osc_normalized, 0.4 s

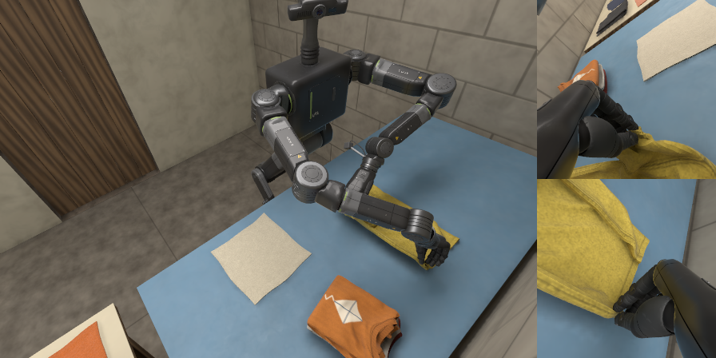R 620 -97 855, 20 -15 -97, 7 99 -14, 0, tips 14 39 125, 23 51 126, 3 51 126, -13 47 122, -28 49 110. L 337 -126 902, 1 -21 -98, -24 95 -21, 0, tips 15 -41 125, 21 -53 126, 4 -51 126, -12 -47 122, -28 -49 110. Base. Camera 756 -721 1712, -61 39 -69, 61 79 -9

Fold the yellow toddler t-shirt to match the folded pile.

[0.002, 0.100, 0.034, -0.170, -0.016, 0.014, 1.00, 0.000, 0.000, 0.000, 0.000, 0.000, 0.000, 0.000, 0.000, 0.000, 0.000, 0.000, 0.000, 0.000, 0.000, 0.000, -0.007, 0.235, 0.065, -0.157, -0.012, -0.212, 1.00, 0.000, 0.000, 0.000, 0.000, 0.000, 0.000, 0.000, 0.000, 0.000, 0.000, 0.000, 0.000, 0.000, 0.000, 0.000, 0.000, 0.000, 0.000]
